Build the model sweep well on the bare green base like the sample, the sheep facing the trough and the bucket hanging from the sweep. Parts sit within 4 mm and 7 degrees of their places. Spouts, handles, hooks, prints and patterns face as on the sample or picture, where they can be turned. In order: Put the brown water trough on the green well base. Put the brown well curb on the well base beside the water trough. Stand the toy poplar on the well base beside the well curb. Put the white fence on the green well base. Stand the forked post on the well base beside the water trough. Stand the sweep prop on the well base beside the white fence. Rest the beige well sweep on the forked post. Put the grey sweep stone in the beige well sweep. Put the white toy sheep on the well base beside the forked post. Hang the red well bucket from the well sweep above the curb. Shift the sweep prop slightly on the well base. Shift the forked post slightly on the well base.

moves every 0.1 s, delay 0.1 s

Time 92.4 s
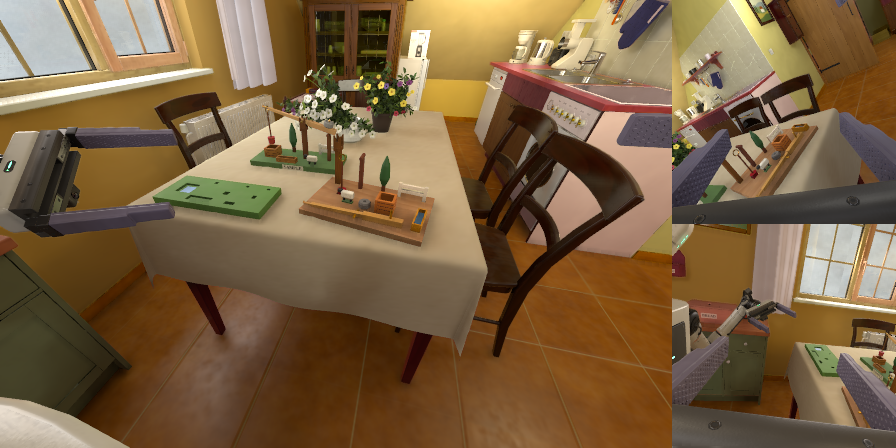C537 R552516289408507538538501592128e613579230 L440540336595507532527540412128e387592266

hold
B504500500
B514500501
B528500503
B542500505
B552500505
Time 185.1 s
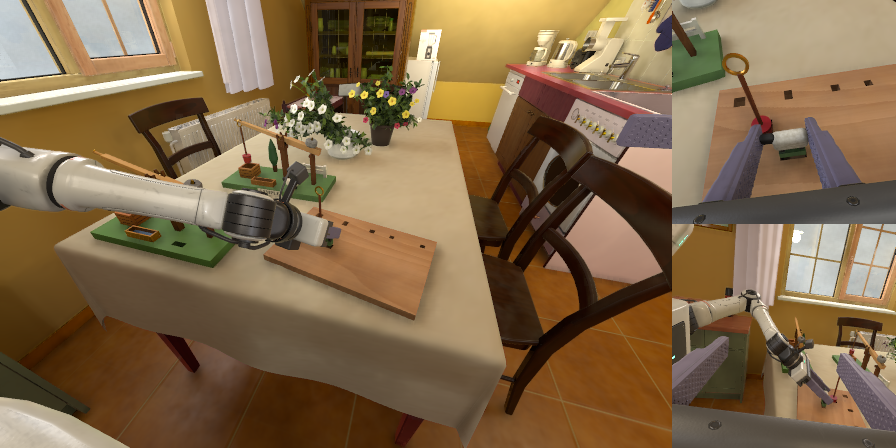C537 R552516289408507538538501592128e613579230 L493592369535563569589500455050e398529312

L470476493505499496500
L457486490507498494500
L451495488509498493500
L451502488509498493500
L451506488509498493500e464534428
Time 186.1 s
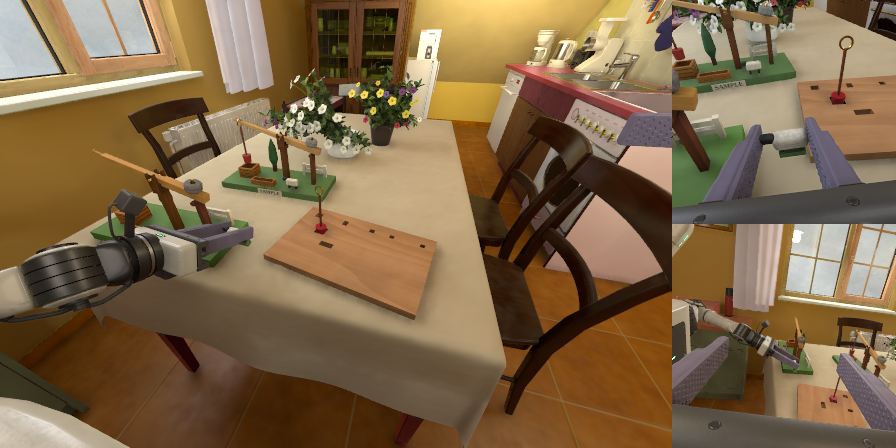C537 R552516289408507538538501592128e613579230 L445583357542539582590493458050e365550252

L451494502495498504500
L453497508493496505500
L453502515491494507500
L453506521489493508500
L460512521490493507500
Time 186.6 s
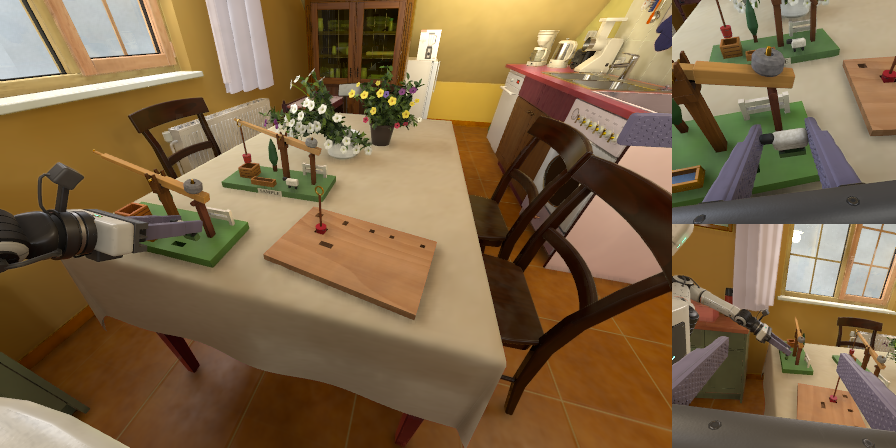C537 R552516289408507538538501592128e613579230 L418582361532552579593497465050e366525242

L469517516492494506500
L479517510495495504500
L490515504
L497510501499499500500
L499504500499500500500
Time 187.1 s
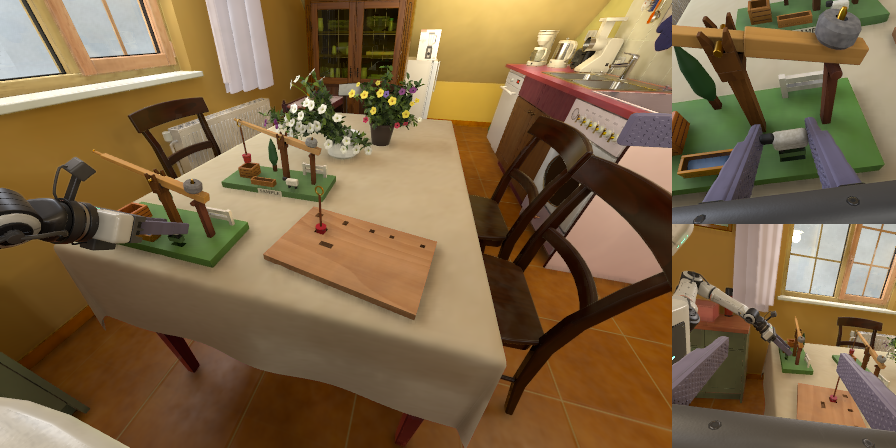C537 R552516289408507538538501592128e613579230 L406589367522562575596500472050e367519252

hold
hold
hold
L501502500
L501503500500501500500
L500504500
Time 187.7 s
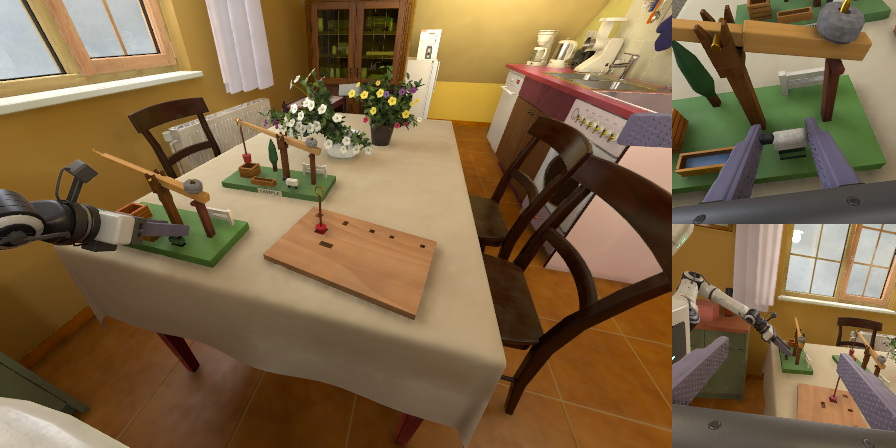C537 R552516289408507538538501592128e613579230 L406591368522563575596500472050e367519252

L500505500
L500505500
L500505500
L500505500
L500505500
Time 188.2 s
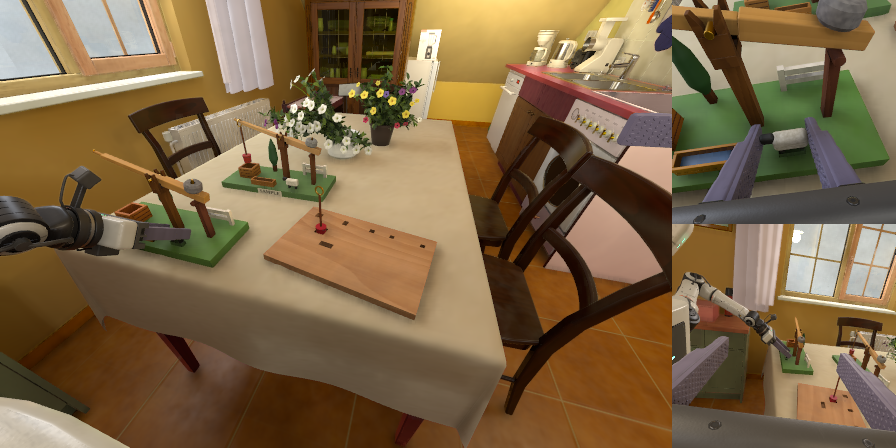C537 R552516289408507538538501592128e614579230 L406594368522563574596500471050e367520253

L500505500
L500505500
L500504500
hold
hold
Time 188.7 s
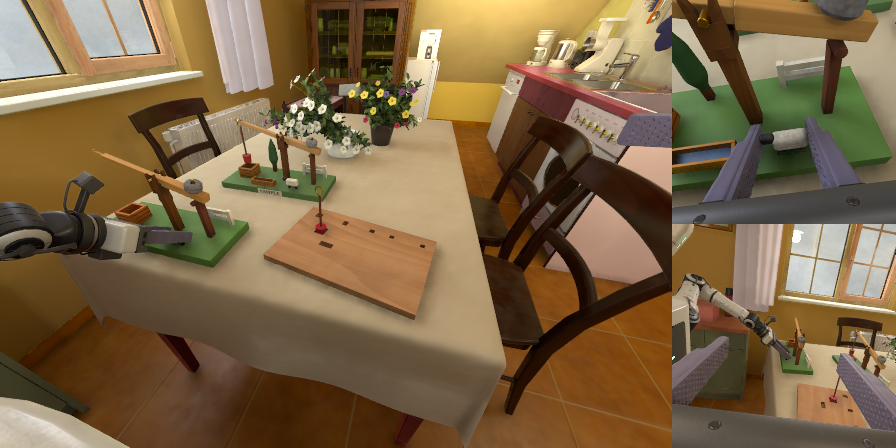C537 R552516289408507538538501592128e613579230 L406595368522563575596500471050e367522254

L500502500500500500517
hold
hold
hold
hold
hold
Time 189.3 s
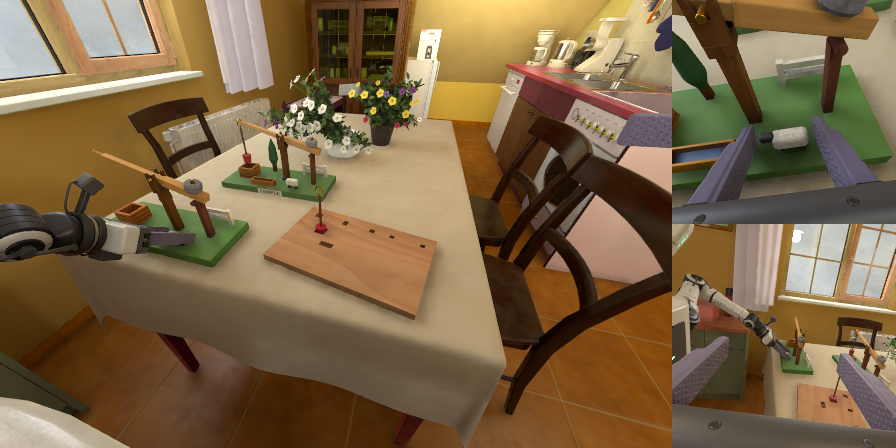C537 R552516289408507538538501592128e613579230 L406596368522563575596500471067e367522254

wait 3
L500498500
L500492498
L499483497
L500471495500502501500
L503462494499504501500e505483485
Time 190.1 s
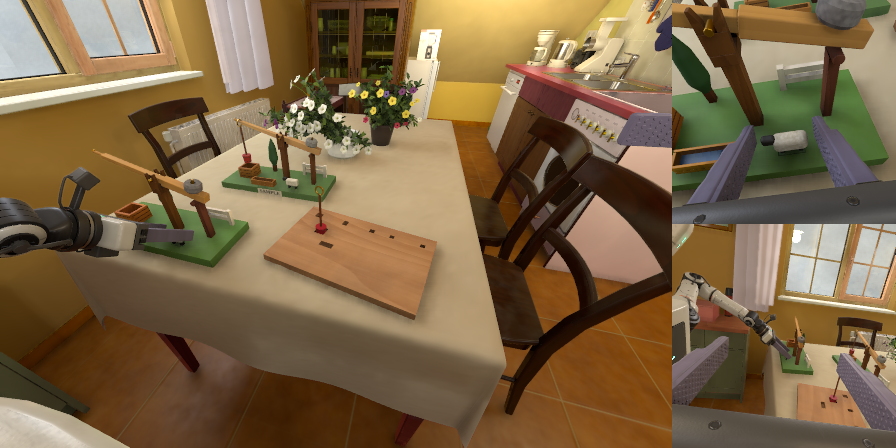C537 R552516289408507538538501592128e614579230 L406592367522563575596500472067e367519252

L510457493499509501500e500500483
L518456493499515501469e495515487
L522459493500518501500
L524464494500519501500
L525469497499518501500
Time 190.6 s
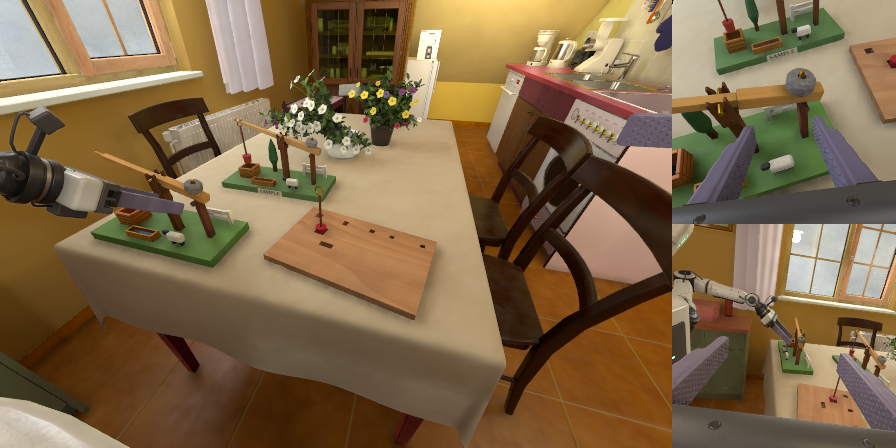C537 R552516289408507538538501592128e613579230 L411572364533564569590502456067e367520246

L526473500499518501500
L527478503499518501500
L529483506499518501500
L531489510500518501500
L531493513500518500500
